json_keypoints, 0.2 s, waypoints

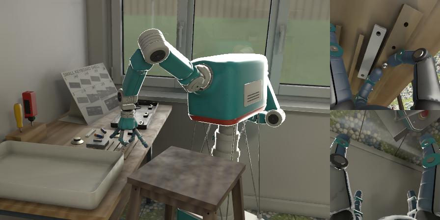R 152 -253 553, -2 2 -100, 99 13 -2, 126, tips 0 -73 123, 72 0 123, 0 72 123, -72 0 123. L 208 507 751, 1 -1 -100, 16 -99 1, 16, tips 0 15 111, 93 0 111, 0 -15 111, -96 0 109. Base. Camera -731 1392 1291, 61 -74 -29, -76 -64 3
{"right": {"points": [154.8, -255.4, 672.9, 79.6, -262.2, 554.4, 224.4, -242.8, 551.5], "thumb": [0.0, -72.6, 123.2], "index": [72.4, 0.0, 123.3], "middle": [0.0, 72.4, 123.3], "ring": [-72.4, 0.0, 123.3]}, "left": {"points": [207.0, 508.5, 871.1, 210.7, 489.2, 751.4, 204.8, 525.2, 750.9], "thumb": [0.0, 15.1, 111.2], "index": [93.4, 0.0, 111.1], "middle": [0.0, -14.7, 111.0], "ring": [-96.2, 0.0, 108.6]}, "base": [0.0, 0.0, 0.000]}

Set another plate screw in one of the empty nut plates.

{"right": {"points": [154.9, -256.3, 672.9, 79.5, -262.3, 554.5, 224.3, -242.8, 551.5]}, "left": {"points": [207.0, 508.0, 869.8, 210.6, 488.5, 750.0, 204.7, 525.1, 749.6], "thumb": [0.0, 15.3, 111.5], "index": [96.2, 0.0, 108.3], "middle": [0.0, -15.9, 111.1], "ring": [-95.9, 0.0, 109.0]}, "base": [-0.3, 0.0, 0.000]}
